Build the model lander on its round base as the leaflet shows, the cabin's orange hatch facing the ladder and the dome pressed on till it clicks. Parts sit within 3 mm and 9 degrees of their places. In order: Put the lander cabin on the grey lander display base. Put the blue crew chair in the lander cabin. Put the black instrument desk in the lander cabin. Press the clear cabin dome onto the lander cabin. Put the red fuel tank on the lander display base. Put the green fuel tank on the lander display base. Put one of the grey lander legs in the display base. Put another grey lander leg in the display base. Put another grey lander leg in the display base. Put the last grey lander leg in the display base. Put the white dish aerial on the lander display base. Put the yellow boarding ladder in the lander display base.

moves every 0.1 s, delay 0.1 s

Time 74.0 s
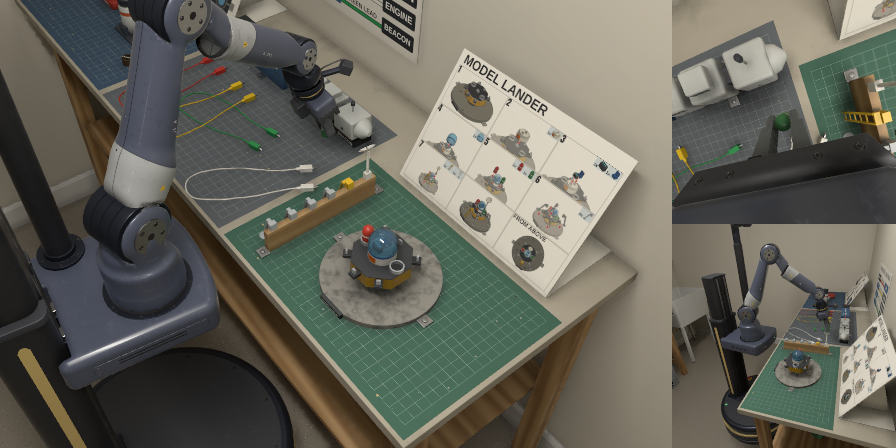C547 R492745544524595518554503416019e435637482

R512452465499516503500
R512454464498517503500
R514456461498518503500
R515461458498520502500
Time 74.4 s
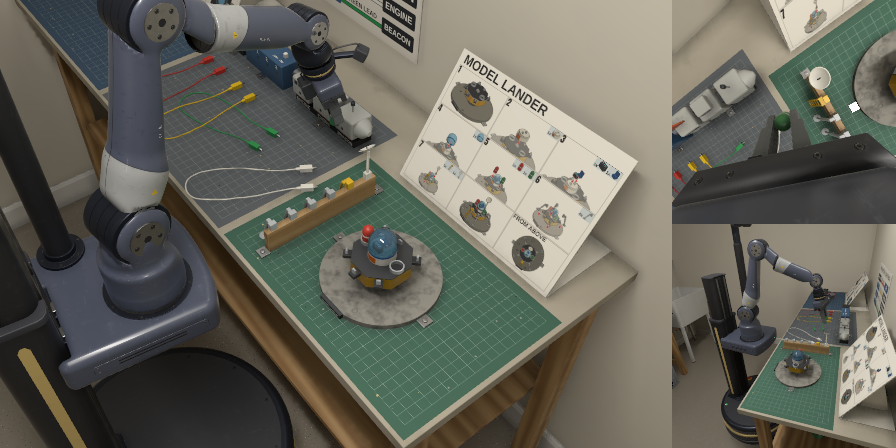C547 R498725529524597511531503405019e429632470

R517467453498522502500
R518476449498524502500
R519482445498526501500
R520490443497527500500
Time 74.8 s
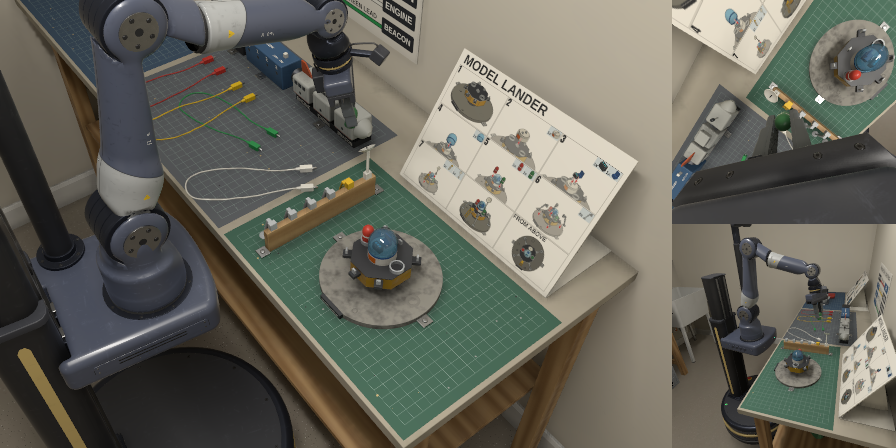C547 R506713507523597501495502400019e426631463

R520496443497527499500
R521499442497527499500
R520500441497528498500
R520502443497527497500
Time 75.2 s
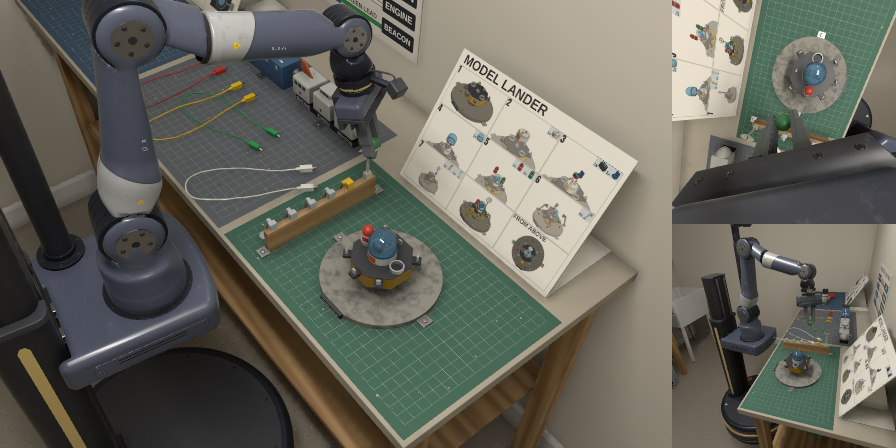C547 R515712483522597488456499410019e428631460

R520506443497526496500
R519516445497525495500
R517527451497523495500
R511541467498515497500
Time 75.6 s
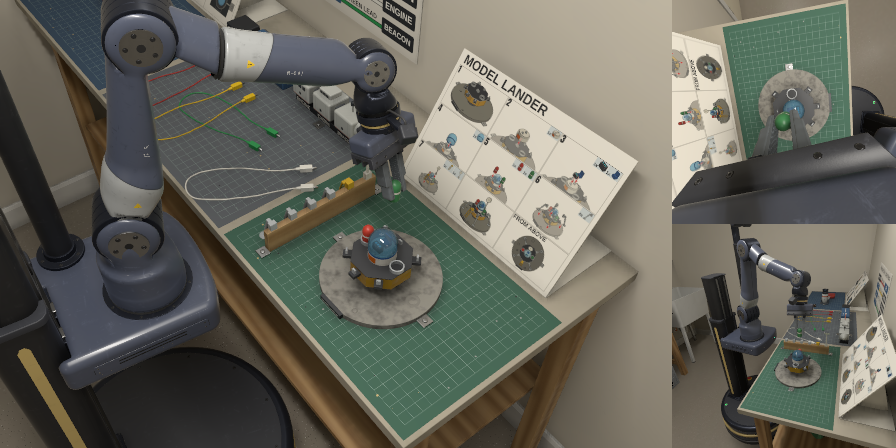C547 R524718460521595477426500432019e435632458

R506551483499508498500
R502555494
R500552499
R499539500
